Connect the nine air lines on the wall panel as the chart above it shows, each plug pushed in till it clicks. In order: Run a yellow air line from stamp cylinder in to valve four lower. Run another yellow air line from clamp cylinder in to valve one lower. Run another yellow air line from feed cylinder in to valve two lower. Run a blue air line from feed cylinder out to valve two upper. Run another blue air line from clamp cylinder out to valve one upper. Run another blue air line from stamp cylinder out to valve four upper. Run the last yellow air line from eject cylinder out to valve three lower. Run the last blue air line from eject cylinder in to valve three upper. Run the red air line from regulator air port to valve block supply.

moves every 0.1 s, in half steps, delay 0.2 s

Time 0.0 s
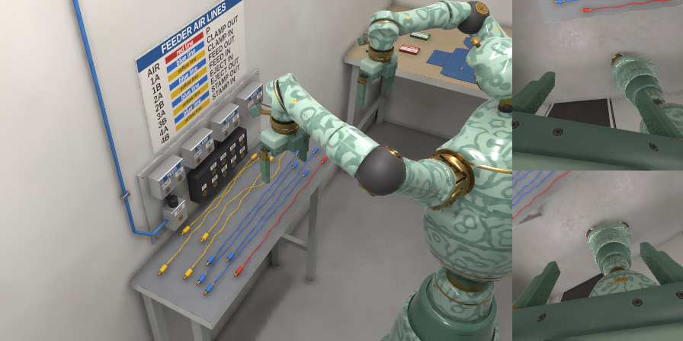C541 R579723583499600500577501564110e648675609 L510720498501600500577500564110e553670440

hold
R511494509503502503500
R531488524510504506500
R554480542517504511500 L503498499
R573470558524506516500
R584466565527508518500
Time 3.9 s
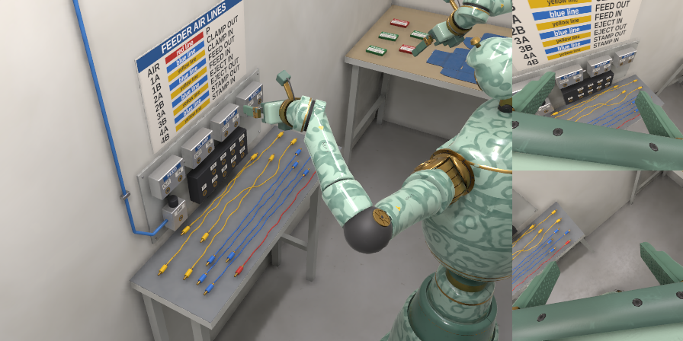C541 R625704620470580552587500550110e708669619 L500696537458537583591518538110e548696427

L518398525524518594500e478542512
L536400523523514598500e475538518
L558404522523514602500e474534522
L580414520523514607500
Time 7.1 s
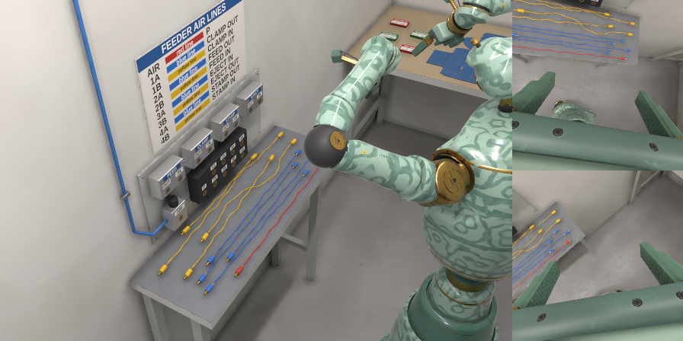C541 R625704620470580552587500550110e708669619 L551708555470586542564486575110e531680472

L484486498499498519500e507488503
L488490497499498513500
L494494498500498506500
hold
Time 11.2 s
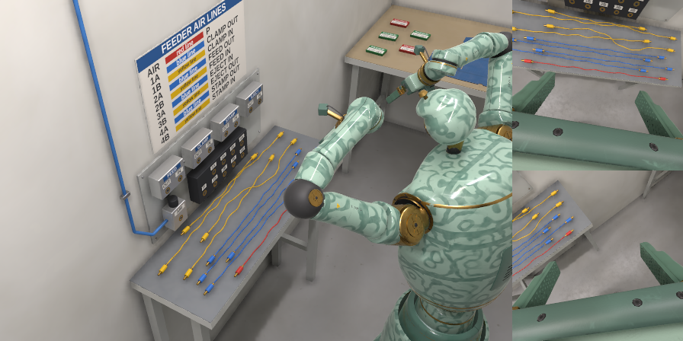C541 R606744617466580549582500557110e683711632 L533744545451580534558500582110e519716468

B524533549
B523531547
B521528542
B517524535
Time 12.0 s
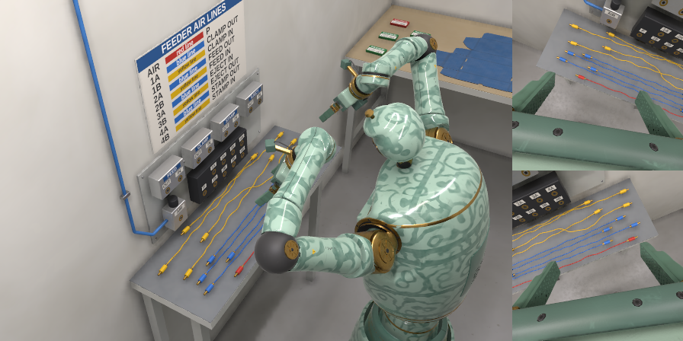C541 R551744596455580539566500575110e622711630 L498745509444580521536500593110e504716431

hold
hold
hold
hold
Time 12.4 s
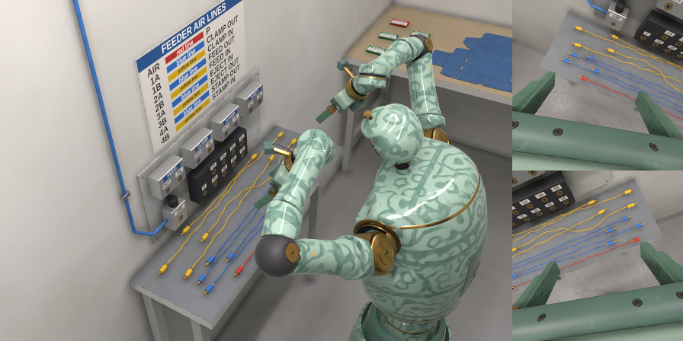C541 R550744596454580539565500576110e619711630 L498744508443580521535500594110e504716429

hold
R495514507499500497492e489514511 L493506506500494500492e490504513
R486532514496500494474e479528520 L485516511500488500474e480506527
R475552524492500493500e477538525 L474528522501480498500
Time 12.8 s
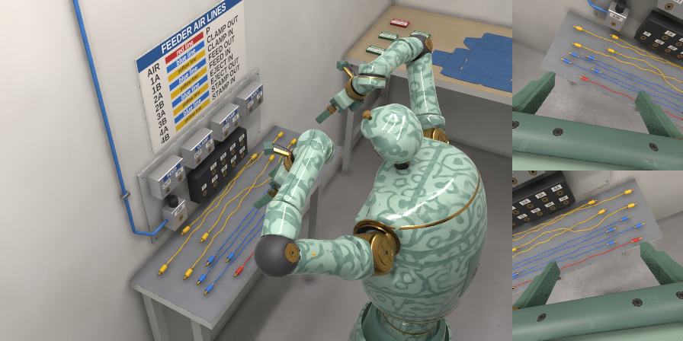C541 R549744596454580539565500576110e619711630 L498744507444580521535500594110e504716429

R471564529491498490483 L467534528501474498483
R470570531490498487500 L466536529499472497500
R471568529489500489493 L467534528499472497493
R476554522492500493500 L474526522500478500500
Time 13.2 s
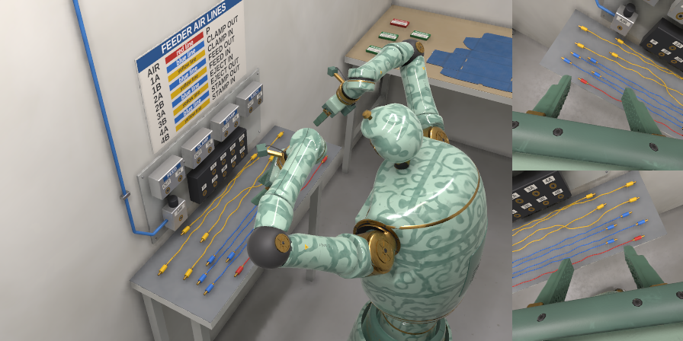C541 R544754600459584535564500576067e615718635 L492750511442580513521500598067e500717436

R485534515495500496500 L483518515500486500500
R495516507497500497500
L500502500
L501500498502500501500
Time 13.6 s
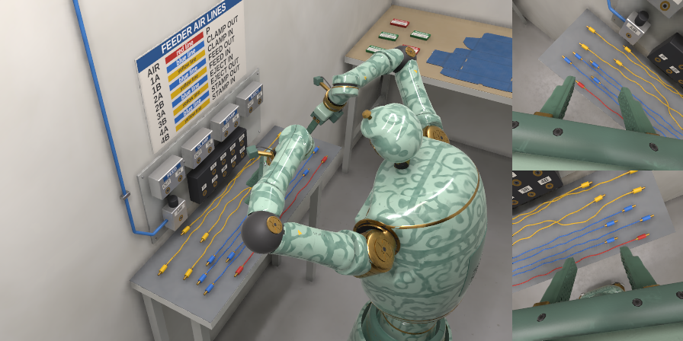C541 R539766606465589530564500577060e612725638 L486756516442581503505500600060e497716445

R501498498
L502498501
L502498501
hold
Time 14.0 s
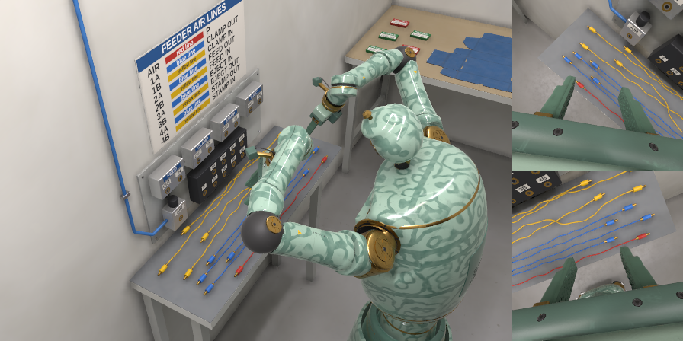C541 R539767606465589529564500577060e611725638 L486756516442581503504500600060e497717445

hold
R501498498 L503496499
hold
hold
hold
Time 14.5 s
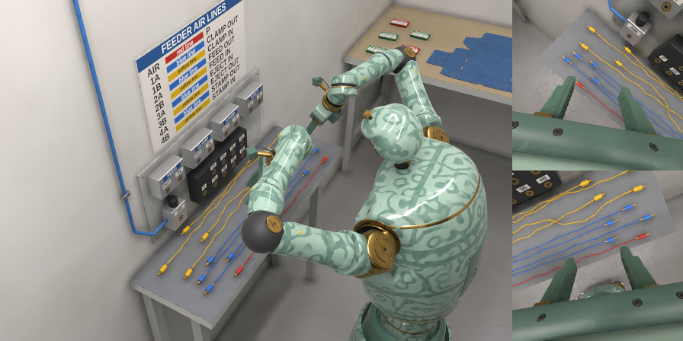C541 R539767606465589529564500577060e611725638 L486756517442581503505500600060e497716445

R494506508502508501496 L489510495500492500496
R488514519504518502490 L473520491500484500489
R478524528506526502500 L458530487501476498500
R473530534505534504492 L449536481501470498493
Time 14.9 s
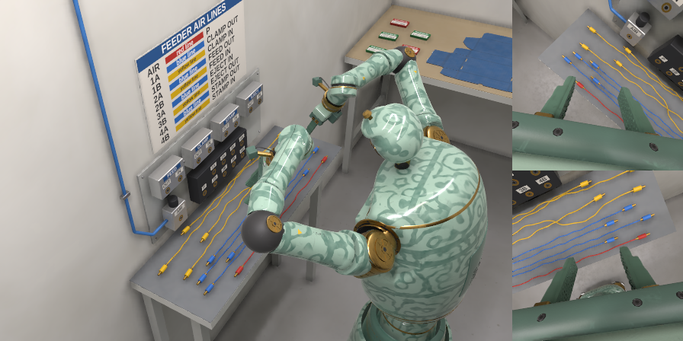C541 R538767606466589530566500575056e611725638 L486756516441581502502500600056e497716445

R472534536505538504500 L444542479499466497500
R472534536507538503493 L443542481499464497492
R472534536507538503500 L443542481500464500500
R472534536507538505494 L443544481500466500493
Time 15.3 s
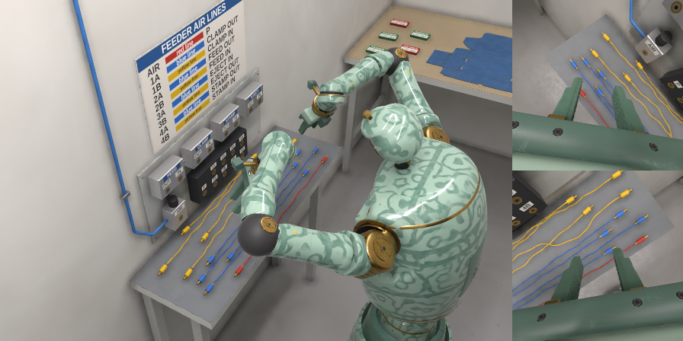C541 R533773613473587540582499557042e604726637 L475764513444582490481500598042e494720446

R474534537507538505500 L445546482500466500500
R472536536506538502496 L447548482500466500496
R470542535506536502500 L447556487500466500500e479538524
R469548535507536503500 L449566492499466502500
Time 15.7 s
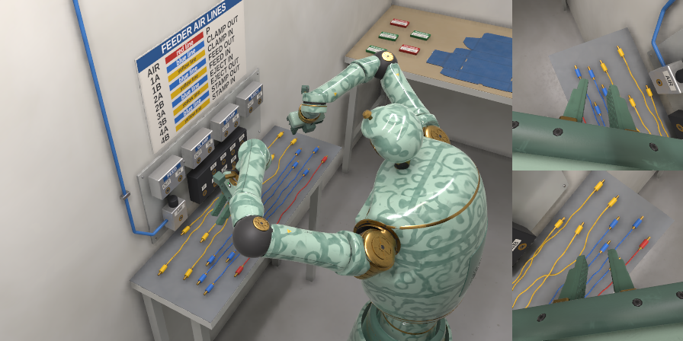C541 R527781621484585551595499532029e595728635 L463774509449582475456500590027e491725449

R467558532508538501500 L454578496497466503500e482534544
R466564531509538499500 L457586500496466505500
R466570531509536499500 L462590504496468505500
R464572529509536499500 L464590505496470505500
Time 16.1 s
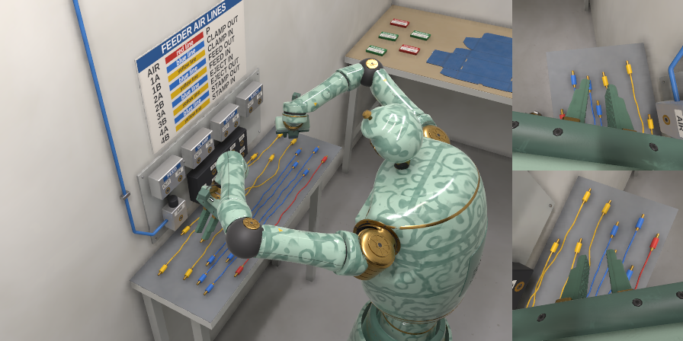C541 R520792629499582557600499504025e583733631 L452788507457582462435501576023e487732456

R463574528508536501500 L465588505495472507500
R463574528508532501500 L468584504495474507500
R468562521506522500500 L474568505496478505500
R475546514504512502500 L483546504497486501500
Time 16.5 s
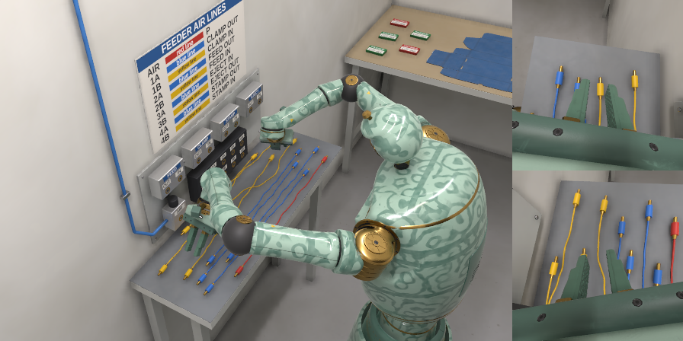C541 R512807636516578560597499475025e569744624 L443808507464578449419501558023e484744468

R488524508 L493522501499494502500
hold
R500498500500500500500 L502498501502500501500
hold
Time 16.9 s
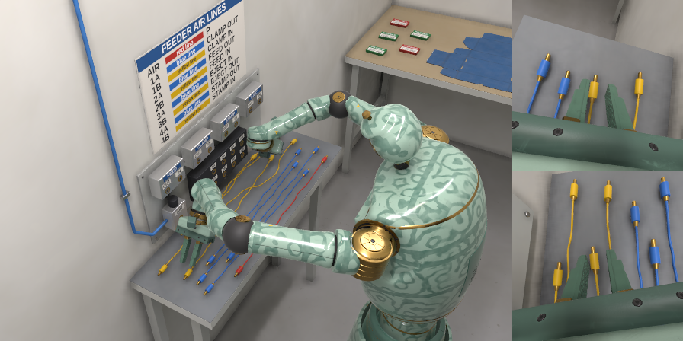C541 R506818639523577560593500464025e562753618 L439819508469576443412500548023e483752476

hold
R495514502500498500500 L502514496500498500500
R491528505 L502530494500494500500
R491534505500498500500 L502536496500494500500
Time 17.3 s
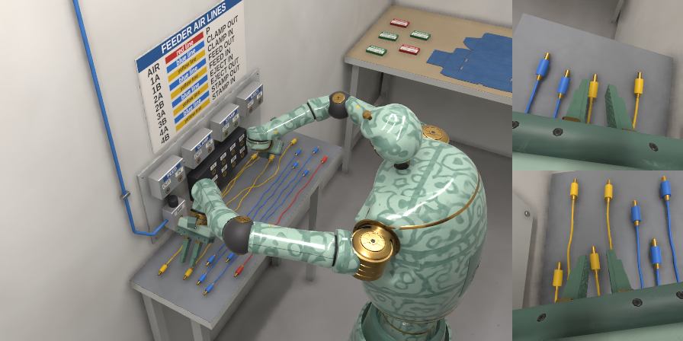C541 R506818639523576560593500464025e561753617 L439819508469577444412500548023e483752475

R493530506 L501532498500496500500
R497526501 L503526499
R500520500 L503520499
L502510501
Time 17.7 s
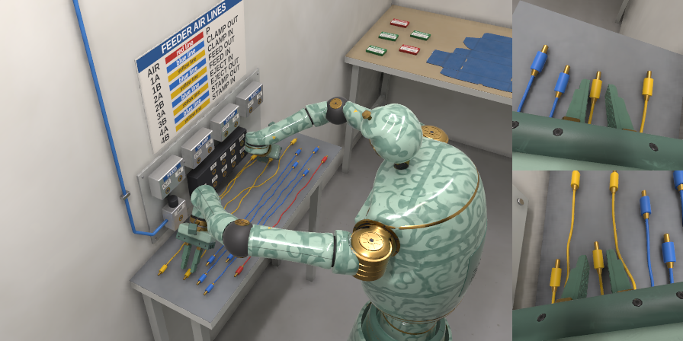C541 R504825641523576560594500465025e560758616 L439826507471577443411500545023e483757477

hold
hold
R500500500500500500475 L500500500500500500477
hold
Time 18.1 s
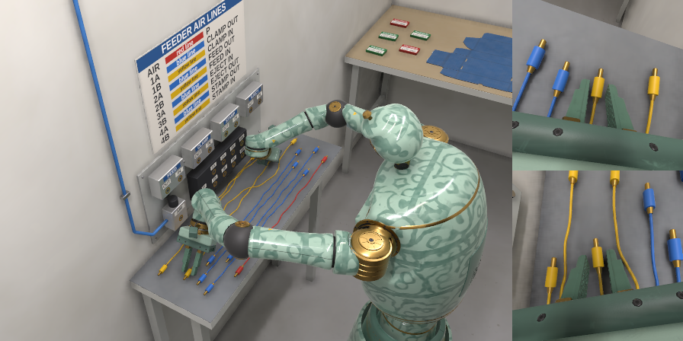C541 R504827641523576560594500465025e559760615 L439828507471577443411500545023e483759477

hold
hold
hold
hold
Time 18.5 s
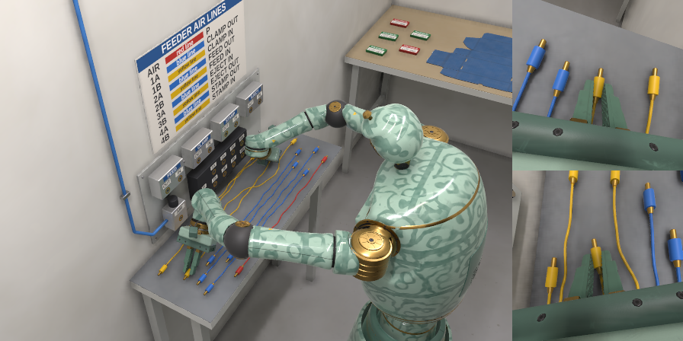C541 R504827641522576560594500465013e559760615 L439828507471577442411500545013e483759477

R507478494500496500500 L496476505500502500500
R513454488500494500500 L491450511500508500500
R524430479499486502500 L485426522502518501500
R530424474497478503500 L483418530502528501500
R524432479496472505500 L496424531503534499500
